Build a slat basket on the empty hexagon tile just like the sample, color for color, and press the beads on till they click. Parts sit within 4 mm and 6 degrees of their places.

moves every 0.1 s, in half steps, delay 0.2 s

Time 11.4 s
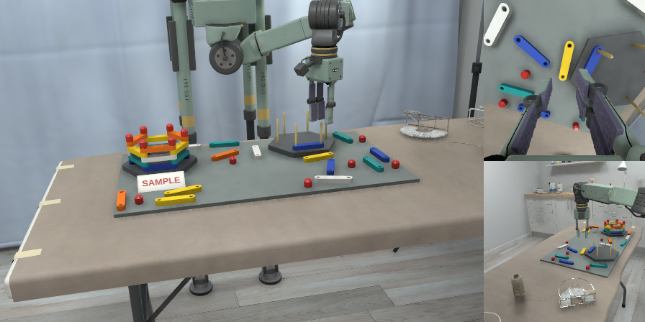C521 R551587548499600500440499580033e571534636

R505528473501464498500
R505530473500466500500
R505532473498464499500
R504530475498464499500
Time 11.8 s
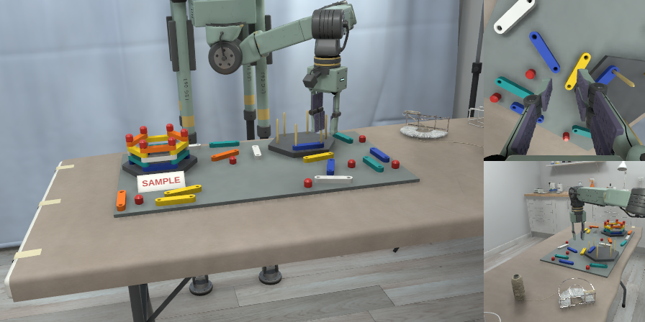C521 R552593542500600501421499561033e570535630

R502530474500464500500
R504532475500466500500
R505530473498466499500
R504528475498466499500
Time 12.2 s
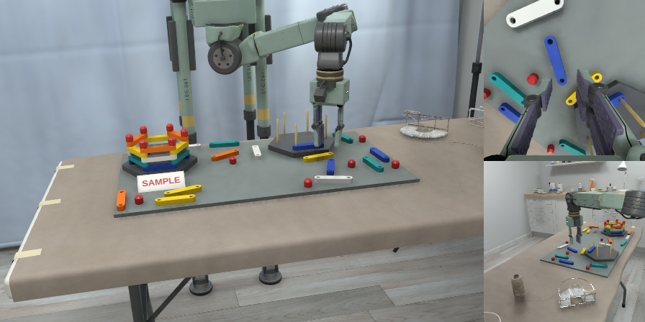C521 R553600536500600501407499538033e569537625

R502520483500476500500
R501514489500486500500
R500506496498492499500
R501502498
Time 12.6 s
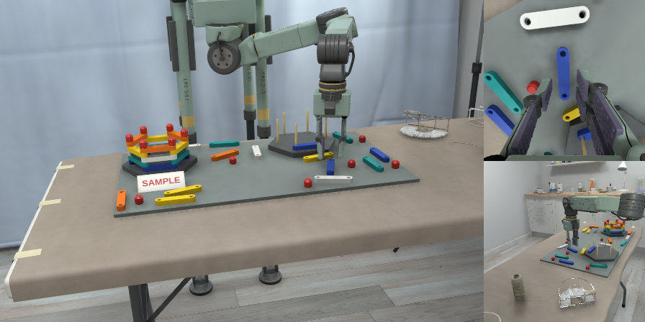C521 R553604532500600500402500520033e568539621

hold
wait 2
R500510500
R500520500500498500500
R500528500
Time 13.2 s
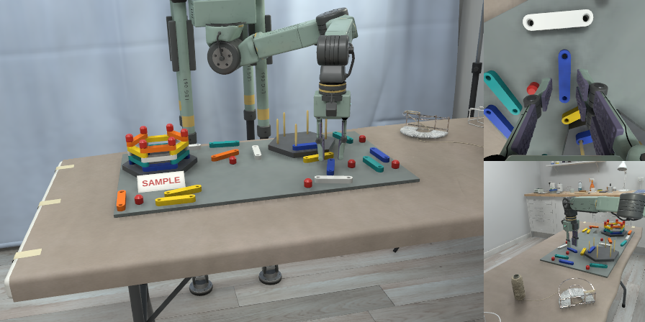C521 R553605532500600500402500518033e568539621

R500526500500500500467
R500520500
R500512500
hold
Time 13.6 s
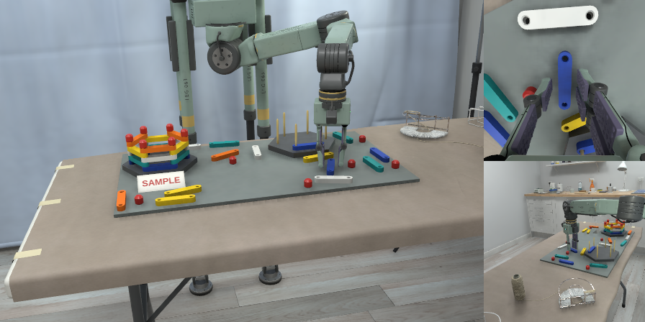C521 R553610532500600500402500518029e569542621

hold
R499484502
R496464507
R486442522500502500500
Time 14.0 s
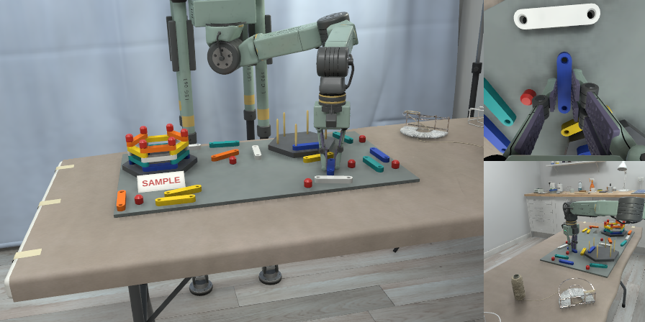C521 R553611532500600500402500518017e569542621

R477428540502504501500
R468424556502506501500
R462426563502506501500
R459440569502508501500e505474555
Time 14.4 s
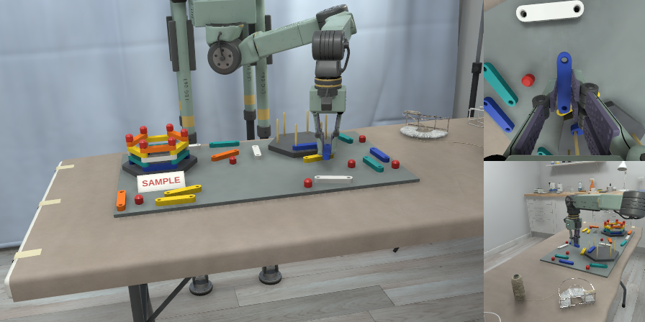C521 R550598538500600500402500520017e569533629

R455454576502508501500e512502554
R452474581502508501500e516514556
R447492587502506501500
R445500591502506501500
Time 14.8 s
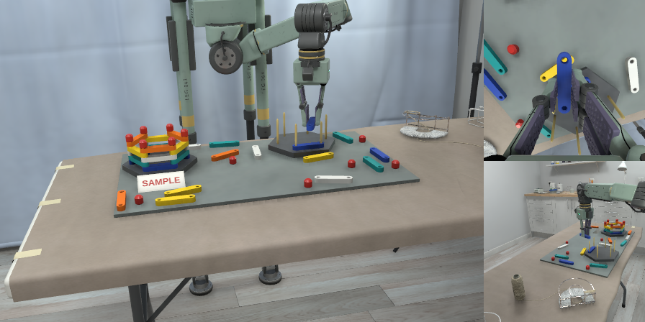C521 R541586554501600499403501525017e571531641

R448502588503506504500
R454504578503506504500
R462506563502506501500
R473504542
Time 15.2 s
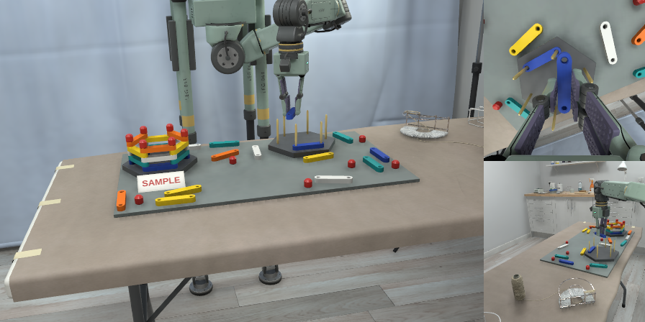C521 R530585572500600499404500530017e572531654

R486504522
R496502507
R498500504
hold
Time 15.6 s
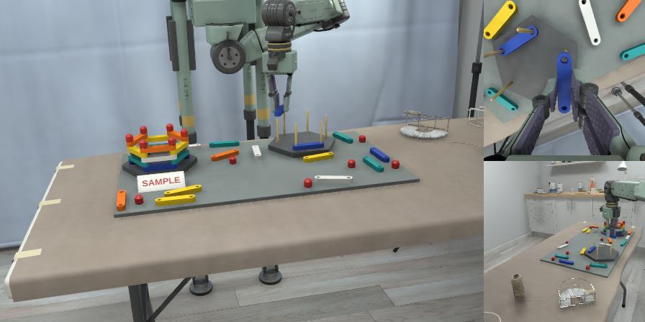C521 R525586580500600500405500532017e572531658

hold
hold
R501510498500502500500
R501518498
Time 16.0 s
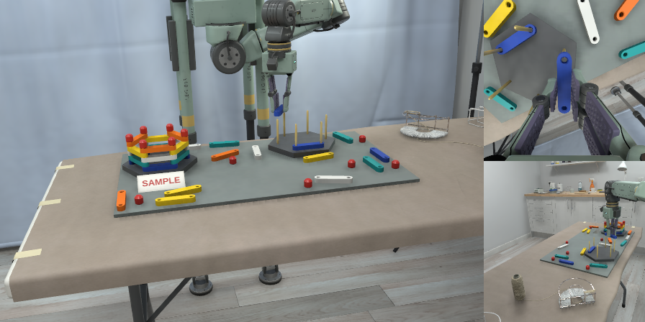C521 R525586581500600500405500531017e572531658

R498526499
R498532499
R500544500
R500558500
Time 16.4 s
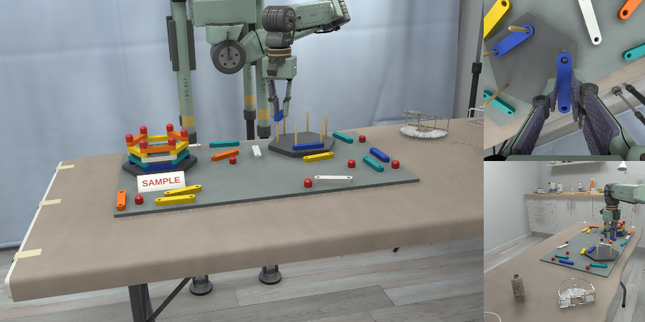C521 R525592580500600500405500532017e572533657

R500562500
R500556500
R500540500
R500520500500500500516
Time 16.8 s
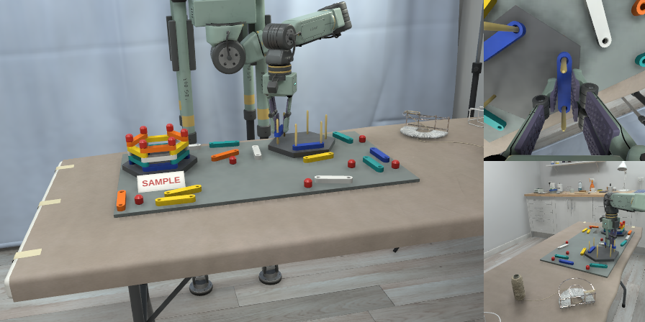C521 R525604580500600500405500532017e574538656

hold
hold
hold
hold
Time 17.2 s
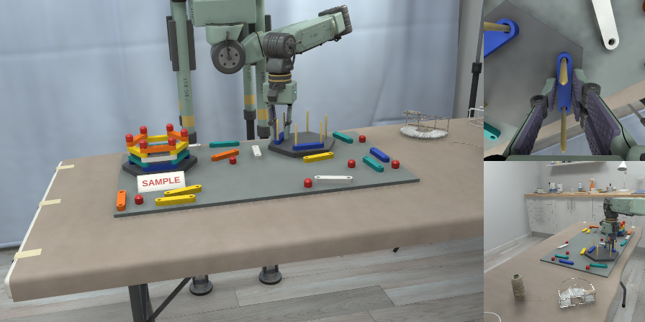C521 R525607580500600500405500532028e574539656

hold
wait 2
R500484500
R500464500
R500438500
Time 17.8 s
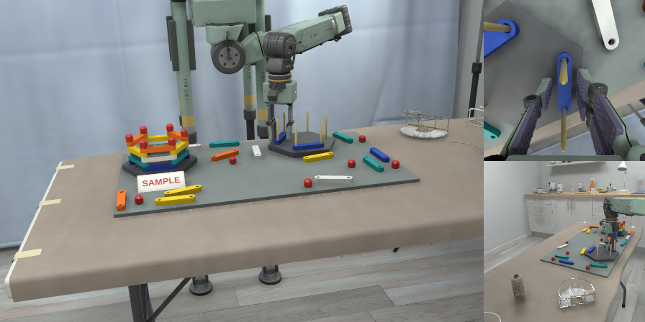C521 R525606580500600500405500532033e574539656

R502420501
R509422496500498500500
R521438491500496500500
R545466479502490501500
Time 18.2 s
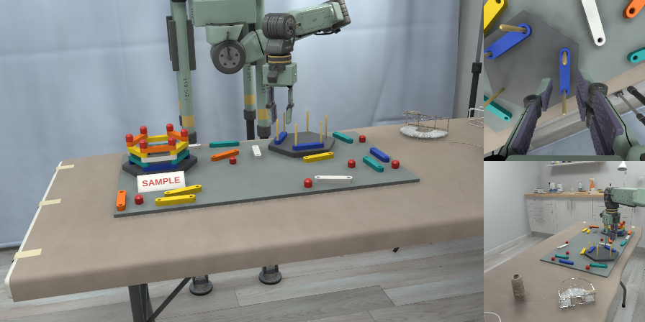C521 R526590580500600500405500532033e572532658

R567486468502484501500
R584496461500480500500
R588500458498480499500
R593502457498478499500
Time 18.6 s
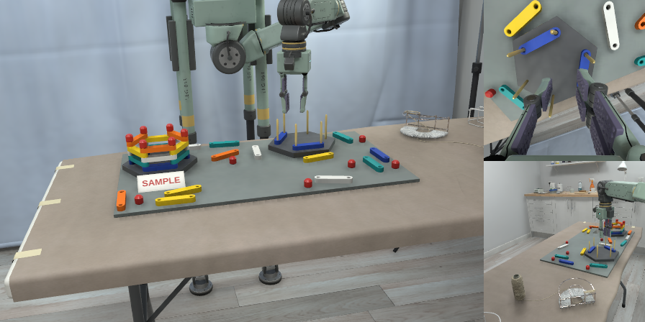C521 R539585574499600500402499522033e572531658

R594502455500478500500
R594504455501476498500
R591510458499478497500
R587530460499478497500
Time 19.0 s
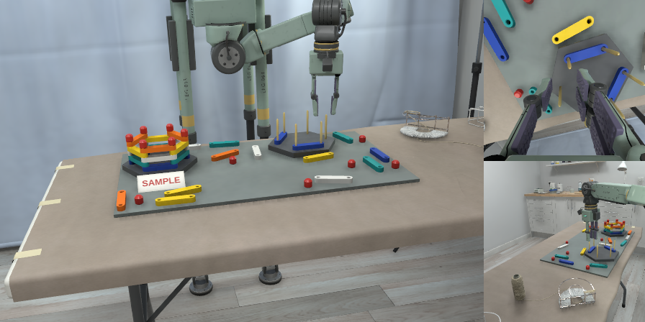C521 R559586564499600501400499505033e572533653

R579548463499478497500
R576560464499478497500
R572562466499478497500
R561554471498482499500
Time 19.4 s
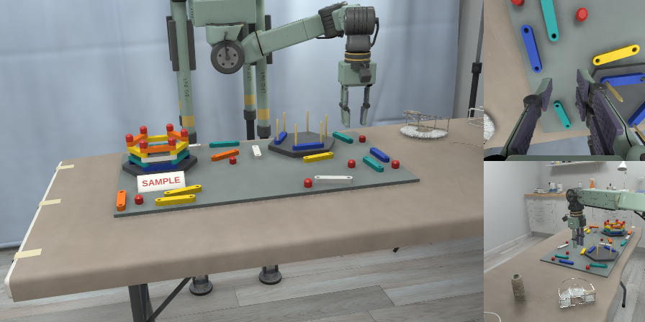C521 R576595556499600501401499489033e574538646

R552544475498484499500
R531528485
R514514491499496497500
R506506497
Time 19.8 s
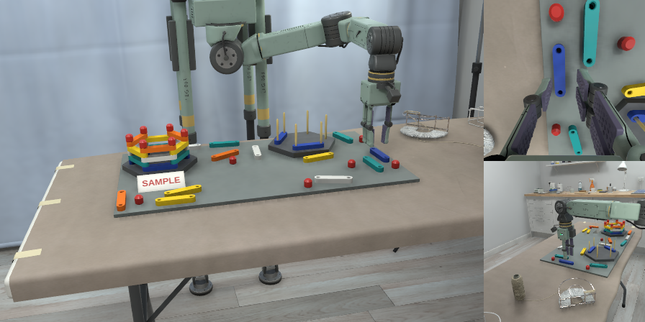C521 R587604551499600500402499478033e574544640

R504502497
hold
hold
hold
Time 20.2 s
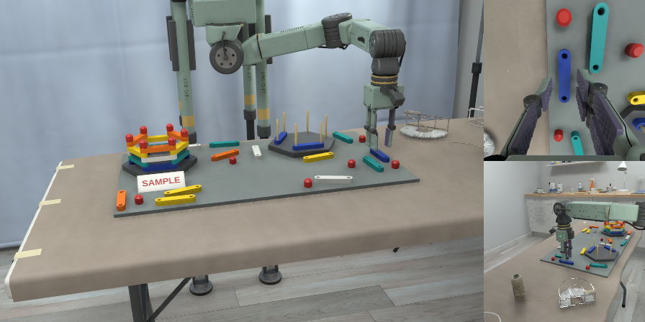C521 R588605550500600500403500477033e574544640

R500510500500498500500
R500518500
R500526500
R500528500500500500467
R499522502
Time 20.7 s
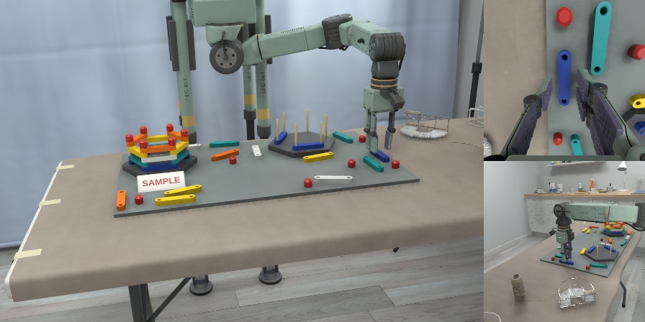C521 R588608550500600500403500476033e575545640

R500512500
hold
R500500500
hold
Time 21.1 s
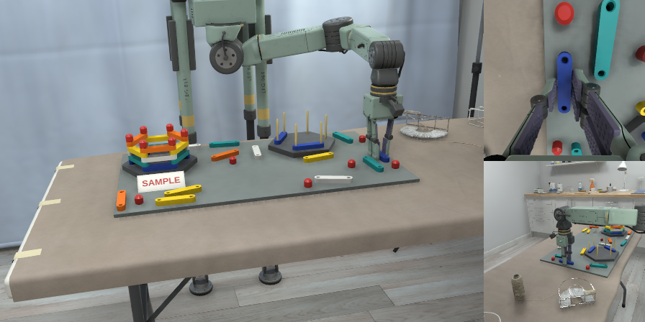C521 R588611550500600500403500476018e575547640

hold
hold
hold
R497482501
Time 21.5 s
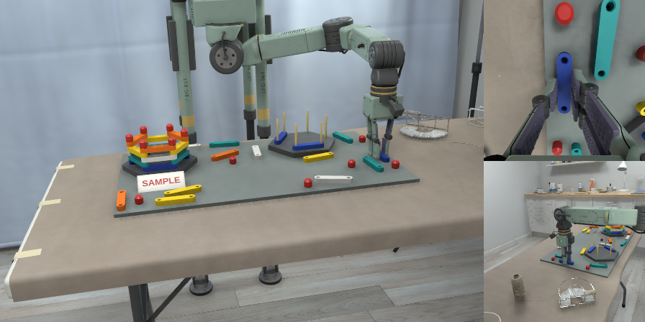C521 R588611551500600500403500476017e575547640

R492460507500496500500
R476442524500490500500
R458438541500484500500
R442436553500478500500
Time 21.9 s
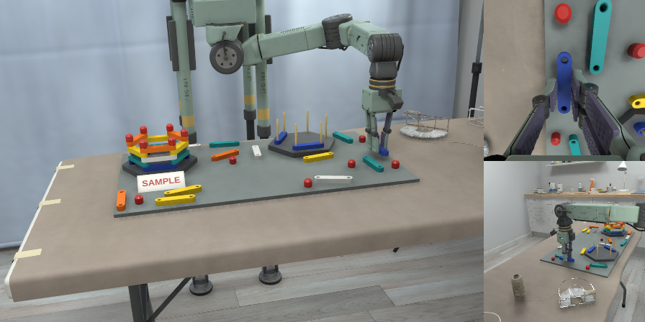C521 R585604553500600500404500473017e574543643

R433436562502474501500e491462563
R431440565501472503500
R430446567501472503500
R424464570501472503500
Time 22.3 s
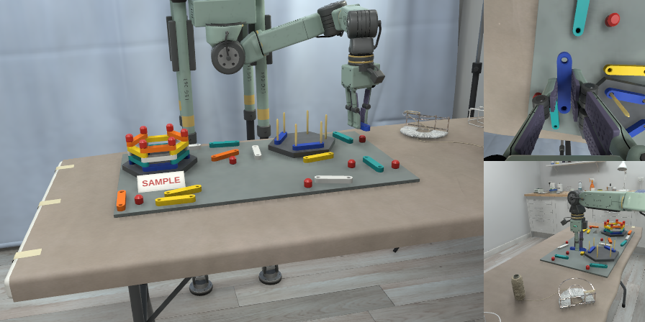C521 R572591565501600499410500456017e573534656

R420484573503472504500e488490564
R428498568503474504500e498516555
R441504555502480501500e497514544
R460506537502486501500
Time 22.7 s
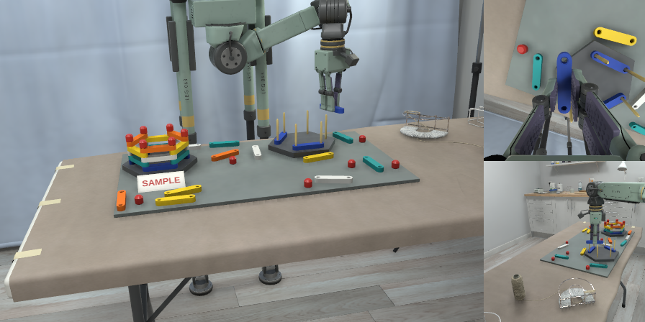C521 R557586580500600499420500439017e570531670

R478504520
R492502507501496503500
R496502503
hold
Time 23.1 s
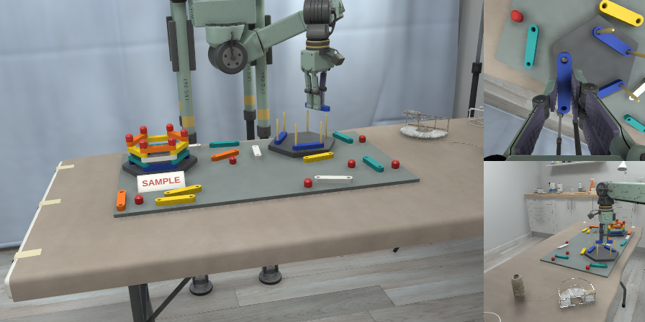C521 R551586585500600500425500434017e569531674

hold
hold
R500508500
R500518500
R500526500
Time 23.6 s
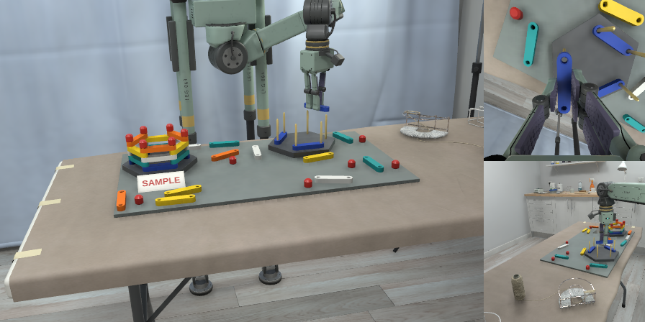C521 R551587586500600500425500434017e569532674

R500530500
R500544500
R500558500
R500564500
